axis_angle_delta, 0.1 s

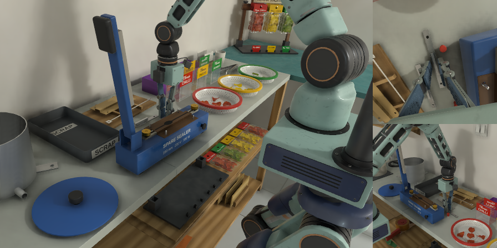R 510 -32 811, 0 0 -100, -100 5 0, 18. Base. Camera -65 735 1307, 47 -74 -49, -82 -57 7

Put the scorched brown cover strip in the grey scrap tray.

position: -0.1 0.0 3.3
base: 0.0 0.0 0.0
